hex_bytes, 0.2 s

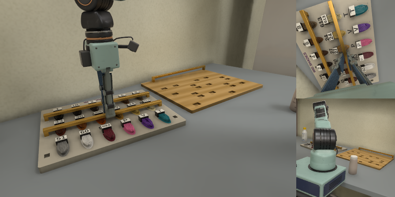R -119 228 460, -1 100 -1, 46 0 -89, 13. Base. Camera 275, -1 40 92, 100 4 0

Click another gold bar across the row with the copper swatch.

800800800800800800CFF800800800
